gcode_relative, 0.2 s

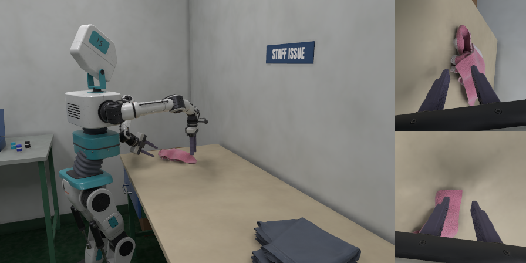R 597 -168 882, 4 3 -100, -81 -59 -5, 46. L 432 33 876, 84 9 -54, 53 6 84, 45. Base. Camera -674 -1685 1441, 64 74 -21, 76 -65 -2

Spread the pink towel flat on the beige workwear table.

T1 G91 G1 X2.4 Y2.8 Z-9.4
T2 G91 G1 X4.5 Y1.3 Z-6.9 A0.3 B-2.6 C-0.4 S45.2
